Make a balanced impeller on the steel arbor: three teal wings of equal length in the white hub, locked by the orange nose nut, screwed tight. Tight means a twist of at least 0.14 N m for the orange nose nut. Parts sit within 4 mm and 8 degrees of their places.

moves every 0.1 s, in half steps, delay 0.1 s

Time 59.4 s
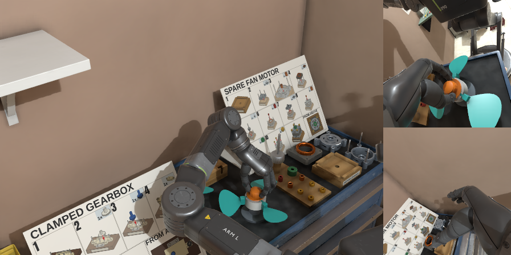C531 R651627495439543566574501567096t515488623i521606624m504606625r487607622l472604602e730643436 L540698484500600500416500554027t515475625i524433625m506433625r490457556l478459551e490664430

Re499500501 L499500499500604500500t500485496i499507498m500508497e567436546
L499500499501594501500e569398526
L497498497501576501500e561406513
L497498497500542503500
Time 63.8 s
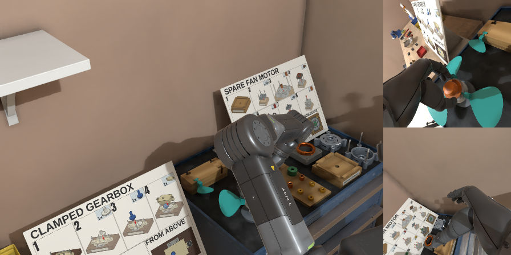C531 R651627495439543566574501568096t515488623i521606624m504606625r487607622l472604602e730642436 L540698484500600501590500544047t514484625i524422625m506422626r490459566l479461559e523622433

hold
hold
hold
L499500499
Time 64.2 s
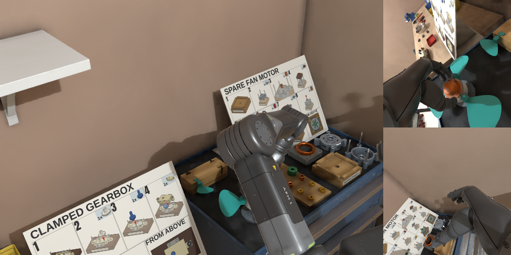C531 R651627495439543566574501568096t515488623i521606624m504606625r487607622l472604602e730643436 L540698484500600500582500558047t514484625i524422625m506422626r490459566l479461559e524624436

hold
L497502500
hold
L497500497
hold
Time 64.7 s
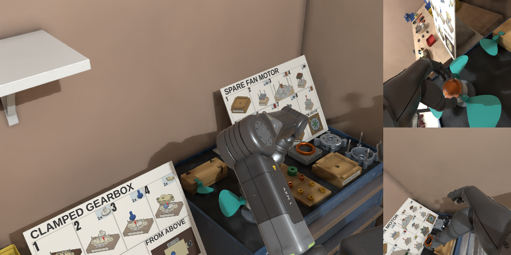C531 R651627495439543566574501568096t515488623i521606624m504606625r487607622l472604602e730643436 L540698484500600500582500557047t514484625i524422625m506422626r490459566l479461559e524624436

hold
Lt501497500i500502500m500502500
L499498501500502500500t501494500i500505500m500505500
L499498501500504500500m500505500
L499498499500504500500t500494500i500505500m500505500
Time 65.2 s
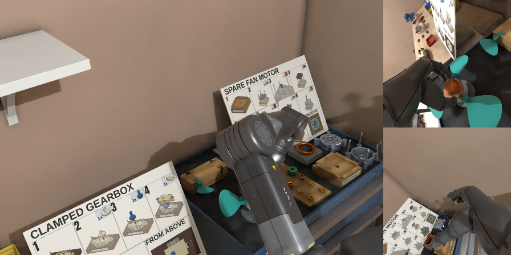C531 R651627495439543566574501568096t515488623i521606624m504606625r487607622l472604602e730643436 L540698484500600500582500557043t515482625i524424625m506424626r490459566l479461559e524624436

L499498499500504500500t500495500i500505500m500505500
L499496499500510500500t500495500i500505500m500506500
L497498500500542500500t500499500i500505500m500506500e495486485
L497498500500578500500t500500499i500505500m500506500
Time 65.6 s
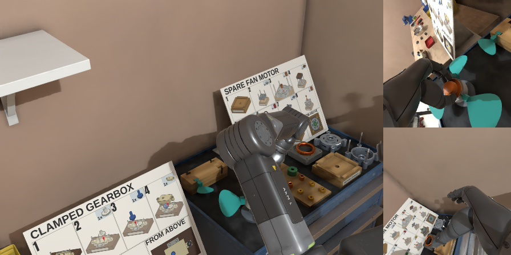C531 R651627495439543566574501568096t515488623i521606624m504606625r487607622l472604602e730643436 L540698484500600500585500553031t515477625i524431625m506431626r490459566l479461559e524624435

L497500497500600500500i500505500m500500499e449496464
L499498499500608500500t499496499i500501500m500502499
L499500499500610500500t500489498i499503499m500503498r500500499
L500498500501610501500t500484497i499505498m500506498r500500497l501499498
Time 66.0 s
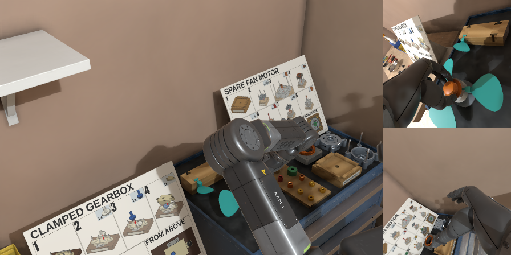C531 R651627495439543566574501568096t515488623i521606624m504606625r487607622l472604602e730643437 L540698484500600499600500491029t516478624i524434626m506433625r490459566l479461559e515622428

L500498500500610500500t500482496i499507498m500508498
L497498500501612499500t500484496r500500497l501500497e411536431
L497500500501610499500r500500497l500500498
L497500500500608500500l500500498e421552432
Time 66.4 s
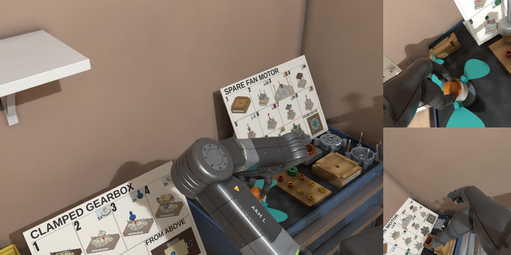C531 R651627495439543566574501568096t515488623i521606624m504606625r487607622l472604602e730643437 L540698485500600500563500423026t516475624i524434625m507433626r490459563l479460557e498627415

L497500500500604500500m499508497r499500497l500500498
L497500500499598499500
L497500500499590499500r500500497l500499498
L499500501500586497500
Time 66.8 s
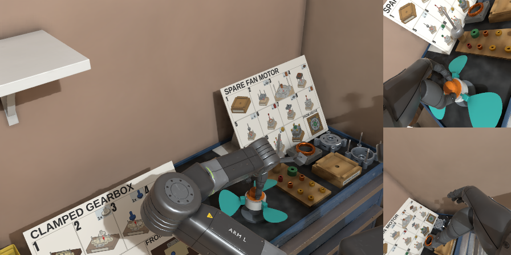C531 R651627495439543566574501568096t515488623i521606624m504606625r487607622l472604602e730643437 L540698484499600500494500400026t517475624i524434625m506433626r490460560l479461554e484638404

L499498501500582497500t499485496r500499497l500499498e472572504
L497498500500566497500e479570514
L497500500499546499500
L499500501499534499500r500499499l500499499e495532514
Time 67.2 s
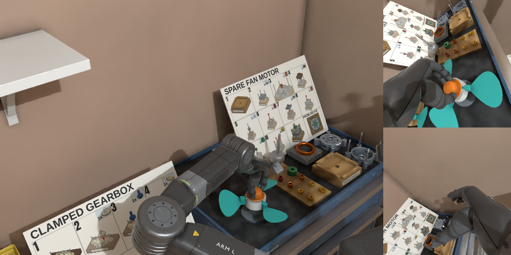C531 R651627495439543566574501568096t515488623i521606624m504606625r487607622l472604602e730643437 L540698484499600501441500419026t517475624i524434625m506433625r490459557l478459552e478651403

L499498501499530499500
L497498500499530499500
L499500501497532500500r500499499
L499500501497532500500
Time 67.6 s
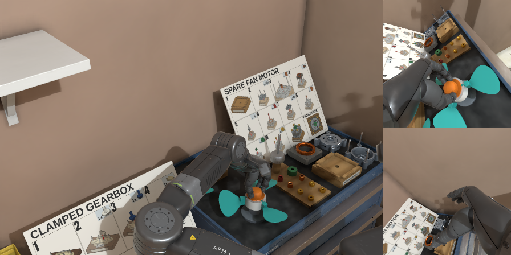C531 R651626494439543566574501568096t515488623i521606624m504606625r487607622l472604602e730643437 L540698484499600501424500435026t517475624i524434626m506433625r490458557l478458551e478657406

L500498500499534499500
L500500500499536499500
L499500501497538500500
L499498501497536500500
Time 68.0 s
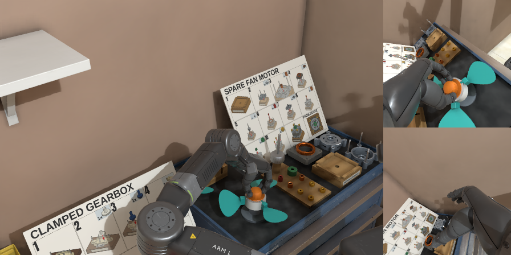C531 R651627495439543566574501568096t515488623i521606624m504606625r487607622l472604602e730643437 L540698484500600501411500455026t517475624i524434626m506433625r490457556l478458551e479660410

L500498500499536499500e511504526
L499500499499544499500
L497500500499570501500t498485496
L499500501499594501500e544508573
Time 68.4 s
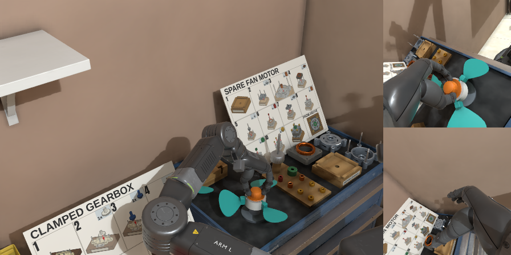C531 R651627495439543566574501568096t515488623i521606624m504606625r487607622l472604602e730643437 L540698484500600501402500482026t517475624i524434626m506433625r490457556l478458551e481661416

L500500500499608501500
L499500499499612501500e567500587
L499500499499612501500
L500500500499610501500e570470562
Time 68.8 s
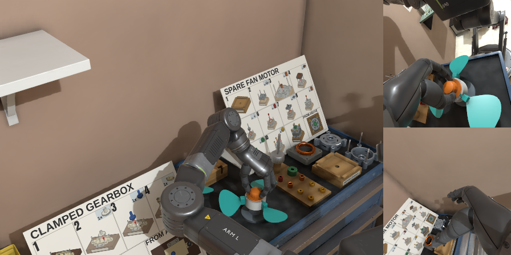C531 R651627495439543566574501567096t515488623i521606624m504606625r487607622l472604602e730643437 L540698484500600501414500551026t516474624i524434626m506433625r490457556l478458551e491663431

Re499502501 L500500500499604501500e571426544
L499498499499592501500e573396524
L499498499499568501500e557418509
L499498499499532501500
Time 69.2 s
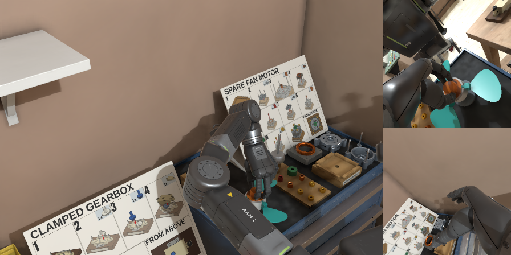C531 R651627495439543566574501568096t515488623i521606624m504606625r487607622l472604602e730643437 L540698484501600500470500596026t516475624i524434625m506433625r490457556l478458551e505651441

Lt499486497i498508498
hold
L499498499501500501500
Lt499490497i499505498m501506498
